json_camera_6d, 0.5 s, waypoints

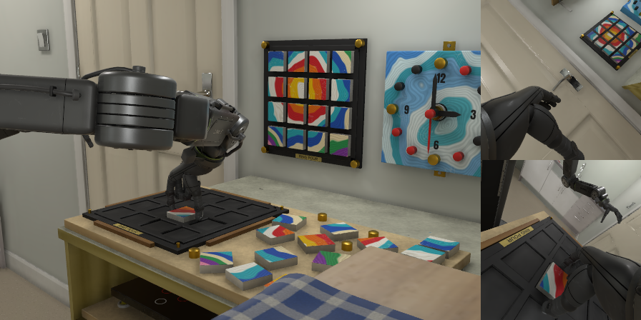R -107 98 990, 1 98 21, -73 -13 67, 43, tips 12 1 104, 12 77 105, 5 36 62, -8 34 56, -18 33 50. L -383 -82 1421, 60 61 52, -59 77 -22, 81, tips 13 10 103, 18 -89 104, 3 -90 105, -11 -90 102, -24 -88 86. Base. Camera 344, -1 -98 -21
{"right": {"position": [-0.107, 0.098, 0.990], "rotation": [-0.682, 0.159, -0.714, -0.731, -0.134, 0.669], "gripper": 0.043, "thumb": [0.012, 0.001, 0.104], "index": [0.012, 0.077, 0.105], "middle": [0.005, 0.036, 0.062], "ring": [-0.008, 0.034, 0.056], "little": [-0.018, 0.033, 0.050]}, "left": {"position": [-0.383, -0.082, 1.421], "rotation": [0.539, 0.174, -0.824, -0.592, 0.774, -0.224], "gripper": 0.081, "thumb": [0.013, 0.010, 0.103], "index": [0.018, -0.089, 0.104], "middle": [0.003, -0.090, 0.105], "ring": [-0.011, -0.090, 0.102], "little": [-0.024, -0.088, 0.086]}, "base": [0.000, 0.000, 0.000]}

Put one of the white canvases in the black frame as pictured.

{"right": {"position": [-0.076, 0.064, 0.966], "rotation": [-0.682, 0.156, -0.715, -0.731, -0.140, 0.667], "gripper": 0.037, "thumb": [0.012, 0.005, 0.104], "index": [0.012, 0.073, 0.105], "middle": [0.005, 0.036, 0.062], "ring": [-0.008, 0.034, 0.056], "little": [-0.018, 0.033, 0.050]}, "left": {"position": [-0.383, -0.082, 1.421], "rotation": [0.539, 0.175, -0.824, -0.592, 0.775, -0.223], "gripper": 0.081, "thumb": [0.013, 0.010, 0.103], "index": [0.018, -0.089, 0.104], "middle": [0.003, -0.090, 0.105], "ring": [-0.011, -0.090, 0.102], "little": [-0.024, -0.088, 0.086]}, "base": [0.000, -0.001, 0.001]}
